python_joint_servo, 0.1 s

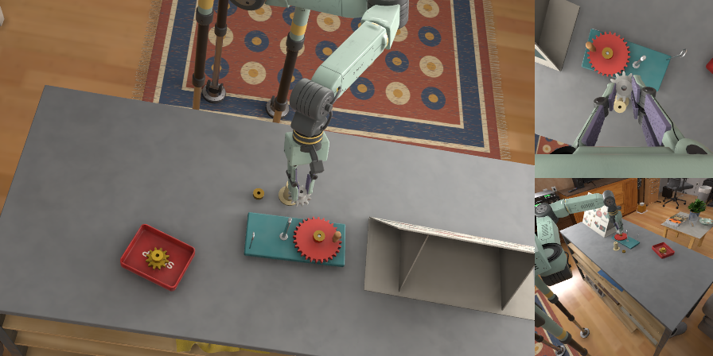R joints -82 109 82 104 84 82 -52, 717 250 153, 28 14 -95, 46 -89 0, 24. Torso joints 617. Base. Camera 1463 173 1461, -50 0 -87, -23 96 13
arm.servo_j([-1.432, 1.899, 1.429, 1.820, 1.466, 1.424, -0.905])
arm.gripper.move(0.024)
torso.move(0.617)
base.move(0.000, 0.000, 0.000)

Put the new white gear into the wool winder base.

arm.servo_j([-1.316, 1.912, 1.437, 1.667, 1.454, 1.440, -0.815])
arm.gripper.move(0.014)
